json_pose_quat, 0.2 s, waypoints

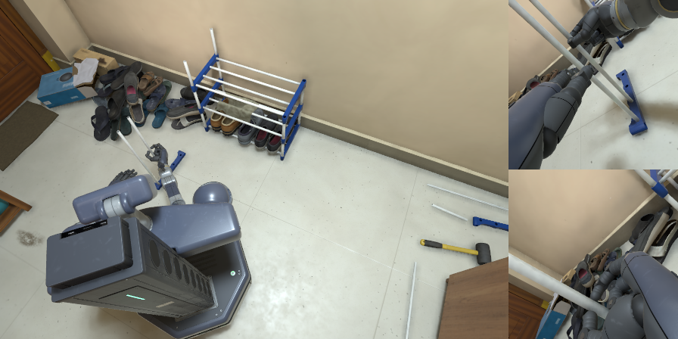R 659 67 296, 70 71 3, 71 -70 -5, 6, tips 17 30 107, 19 58 108, 7 45 63, -10 43 56, -22 42 51. L 480 218 239, 22 -11 -97, -77 59 -24, 29, tips 56 -104 74, 27 -143 97, 4 -153 102, -18 -145 97, -40 -123 85. Base. Camera -331 -271 1586, 47 -10 -88, -30 -95 -5
{"right": {"position": [0.659, 0.067, 0.296], "rotation": [0.294, -0.650, -0.250, -0.655], "gripper": 0.006, "thumb": [0.017, 0.030, 0.107], "index": [0.019, 0.058, 0.108], "middle": [0.007, 0.045, 0.063], "ring": [-0.010, 0.043, 0.056], "little": [-0.022, 0.042, 0.051]}, "left": {"position": [0.480, 0.218, 0.239], "rotation": [0.074, -0.442, 0.888, -0.101], "gripper": 0.029, "thumb": [0.056, -0.104, 0.074], "index": [0.027, -0.143, 0.097], "middle": [0.004, -0.153, 0.102], "ring": [-0.018, -0.145, 0.097], "little": [-0.040, -0.123, 0.085]}, "base": [0.000, 0.000, 0.000]}

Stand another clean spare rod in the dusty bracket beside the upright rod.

{"right": {"position": [0.657, 0.065, 0.296], "gripper": 0.024, "thumb": [0.016, 0.020, 0.106], "index": [0.017, 0.072, 0.107], "middle": [0.007, 0.044, 0.070], "ring": [-0.010, 0.041, 0.060], "little": [-0.022, 0.040, 0.054]}, "left": {"position": [0.488, 0.214, 0.290], "rotation": [0.111, -0.454, 0.870, -0.156], "ring": [-0.018, -0.145, 0.098]}}
